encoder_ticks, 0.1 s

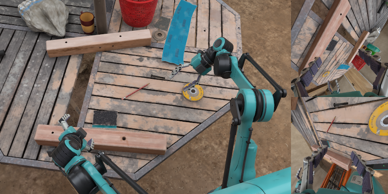R joints 39 38 122 39 102 23, 555 -397 165, 22 61 -76, -78 -35 -51, 83. L joints 4 5 120 30 59 83, 583 103 253, 54 -39 -75, 84 20 50, 116. Torso joints 60. Camera 77 251 1307, 38 -36 -85, -62 -79 5
2489,2483,3435,2494,3207,2315,83,2089,2106,3415,2386,2718,2995,116,60

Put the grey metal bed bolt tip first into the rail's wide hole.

2412,2548,3348,2373,3186,2103,46,2033,2184,3405,2220,2763,2965,116,60
